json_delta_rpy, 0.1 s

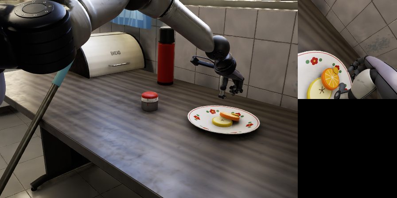R 457 -615 839, 1 -1 -100, 59 -80 1, 20, tips 14 17 91, 14 61 91, 5 37 62, -9 34 55. Camera -427 -320 1156, 94 -4 -34, -4 -100 1

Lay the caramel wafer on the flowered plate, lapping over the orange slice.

{"arm": {"position": {"x": 0.1, "y": 1.3, "z": 0.7}, "grip": 0.25}}
